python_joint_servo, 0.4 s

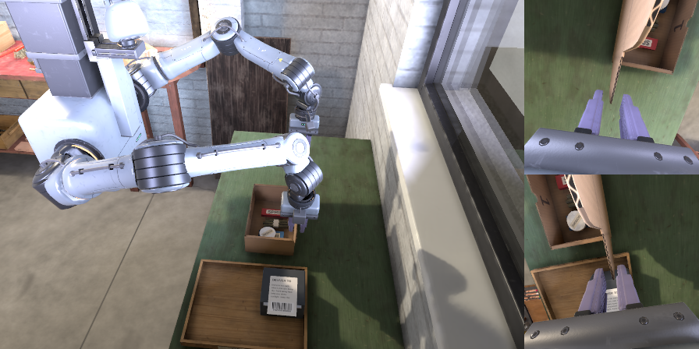R joints 120 18 -130 73 -62 42 -124, 601 -161 206, -3 14 -99, 100 1 -2, 20. L joints 117 22 -123 72 -70 37 -130, 600 181 206, -3 -14 -99, -100 -1 3, 28. Torso joints 559. Base. Camera 586 -842 1000, -9 74 -67, 99 11 0
right.servo_j([2.093, 0.312, -2.269, 1.278, -1.086, 0.724, -2.169])
right.gripper.move(0.020)
left.servo_j([2.034, 0.379, -2.149, 1.251, -1.228, 0.645, -2.264])
left.gripper.move(0.028)
torso.move(0.559)
base.move(0.000, 0.000, 0.000)

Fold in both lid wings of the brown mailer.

right.servo_j([2.071, 0.316, -2.266, 1.287, -1.071, 0.701, -2.159])
right.gripper.move(0.000)
left.servo_j([2.011, 0.387, -2.142, 1.270, -1.207, 0.612, -2.242])
left.gripper.move(0.000)
